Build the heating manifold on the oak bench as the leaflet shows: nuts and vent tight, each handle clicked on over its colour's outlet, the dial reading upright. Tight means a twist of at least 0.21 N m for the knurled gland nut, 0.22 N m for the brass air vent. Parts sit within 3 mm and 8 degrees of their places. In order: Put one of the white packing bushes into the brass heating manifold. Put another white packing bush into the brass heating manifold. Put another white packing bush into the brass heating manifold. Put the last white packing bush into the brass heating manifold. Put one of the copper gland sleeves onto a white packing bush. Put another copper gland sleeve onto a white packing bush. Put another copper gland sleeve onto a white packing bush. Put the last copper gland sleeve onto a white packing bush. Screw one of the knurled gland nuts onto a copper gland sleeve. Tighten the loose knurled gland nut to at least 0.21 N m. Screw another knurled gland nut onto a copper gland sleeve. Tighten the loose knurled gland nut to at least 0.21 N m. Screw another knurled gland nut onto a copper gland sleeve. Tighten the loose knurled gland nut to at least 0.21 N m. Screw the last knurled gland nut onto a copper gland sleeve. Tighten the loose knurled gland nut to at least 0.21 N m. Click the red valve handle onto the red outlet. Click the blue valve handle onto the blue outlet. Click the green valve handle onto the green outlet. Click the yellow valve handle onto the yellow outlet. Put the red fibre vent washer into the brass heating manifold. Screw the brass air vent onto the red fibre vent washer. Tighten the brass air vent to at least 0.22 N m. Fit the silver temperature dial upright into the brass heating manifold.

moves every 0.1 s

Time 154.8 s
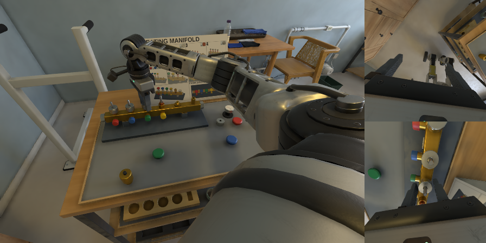C543 R464596370500600500437500577040e531550344 L393554235500600500569500573110e402493164 E453543

R500499500500444500500
R500500500500445500500
R500500500500445501500
R500500500500444501500
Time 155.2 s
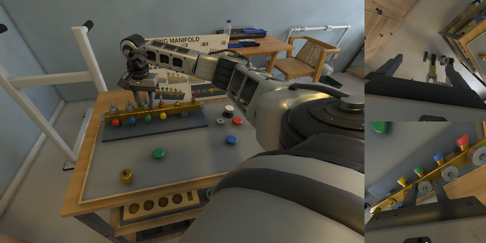C543 R464596370500600500400500504040e531548344 L393554235500600500569500573110e402493164 E453543

R500500500500444500500
R500500500500445500500
R500500500500445500500
R500500500500444500500
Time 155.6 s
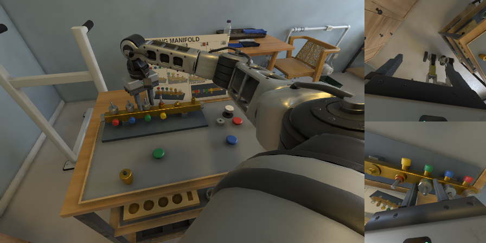C543 R464596370500600500431500427040e531547344 L393554235500600500569500573110e402493164 E453543

R500500500500444500500
R500500500500445500500
R500500500500445500500
R500500500500444500500
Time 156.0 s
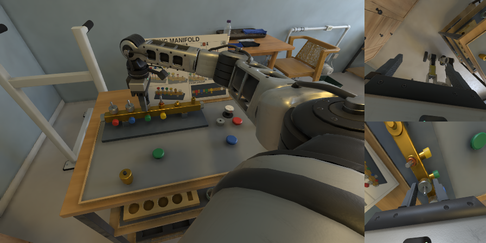C543 R464596370500600500509500400040e531546345 L393554235500600500569500573110e402493164 E453543

R500500500500444500500
R500499501500444501500
R500500500500452500487
R500500500500492500500
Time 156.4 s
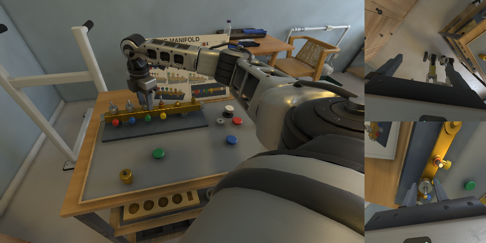C543 R464595371500600500579500438038e532545345 L393554235500600500569500573110e402493164 E453543

R499500500500534500500
R500500500500553500500
R500500500500556500500
R500500500500556500494
